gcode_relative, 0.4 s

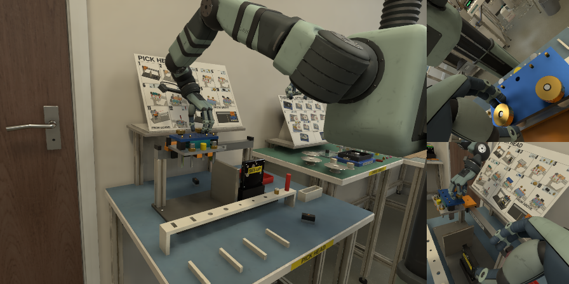R 379 -148 398, -29 50 -82, 87 50 -1, 35, tips 12 15 104, 20 63 105, 5 64 105, -9 34 55. L 479 210 277, -1 1 -100, 96 29 -1, 36, tips 12 -15 104, 20 -63 105, 6 -64 105, -9 -34 52. Base. Camera -170 629 401, 79 -58 -21, -58 -81 5

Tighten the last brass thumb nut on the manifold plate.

T1 G91 G1 X0.0 Y0.5 Z0.0 A0.0 B0.0 C0.0 S35.5
T2 G91 G1 X0.3 Y0.0 Z-0.4 A0.4 B-0.1 C45.5 S35.4
T2 M100 (ring) 0.0 -0.3 1.0
